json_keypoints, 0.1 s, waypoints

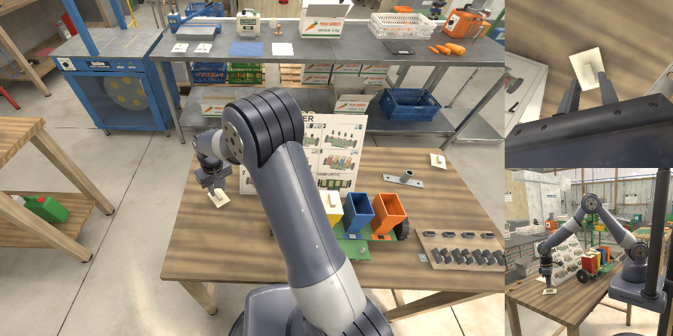R 476 296 56, -1 -1 -100, -62 79 0, 32. Base. Camera 19 158 715, 65 2 -76, 4 -100 0
{"arm": {"points": [476.3, 297.3, 176.1, 491.5, 275.8, 56.2, 459.8, 316.4, 56.0]}, "base": [0.0, 0.0, 0.000]}

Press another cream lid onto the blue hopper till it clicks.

{"arm": {"points": [475.6, 297.0, 168.9, 490.9, 275.9, 48.9, 459.4, 316.7, 48.8]}, "base": [0.0, -0.3, 0.000]}
